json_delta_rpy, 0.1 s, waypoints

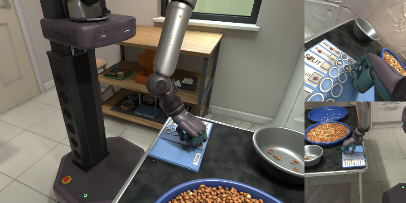R 517 -10 10, 3 0 -100, 97 22 3, 0, tips 17 36 106, 19 55 108, 6 44 69, -10 41 61, -22 40 56. Base. Camera 713 -513 486, -50 70 -51, 81 59 1

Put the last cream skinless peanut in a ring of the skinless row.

{"arm": {"position": {"x": -0.1, "y": -0.6, "z": 5.3}, "grip": 0.04, "thumb": {"thumb_x": 0.0, "thumb_y": -3.4, "thumb_z": 0.0}, "index": {"index_x": -1.0, "index_y": 5.6, "index_z": 0.0}, "middle": {"middle_x": -0.1, "middle_y": 0.0, "middle_z": 0.5}, "ring": {"ring_x": -0.2, "ring_y": -0.6, "ring_z": 0.4}, "little": {"little_x": 0.7, "little_y": -0.3, "little_z": 0.0}}, "base": {"forward": -0.9, "left": 0.0, "turn_left": 0.0}}
